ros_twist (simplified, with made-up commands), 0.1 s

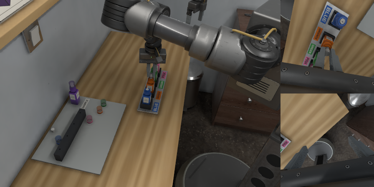R 541 -265 203, 0 0 -100, 0 -100 0, 110. L 466 171 135, 0 0 -100, 73 68 0, 13. Base. Camera -69 847 815, 48 -55 -68, -73 -68 3

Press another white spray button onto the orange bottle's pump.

right_twist: {linear: {x: 0.000, y: 0.000, z: 0.000}, angular: {x: 0.00, y: 0.00, z: 0.00}}
right_gripper: {position: 0.110}
left_twist: {linear: {x: -0.003, y: 0.002, z: -0.020}, angular: {x: 0.00, y: 0.00, z: 0.00}}
left_gripper: {position: 0.006}
cmd_vel: {linear: {x: 0.000, y: 0.000}, angular: {z: 0.00}}
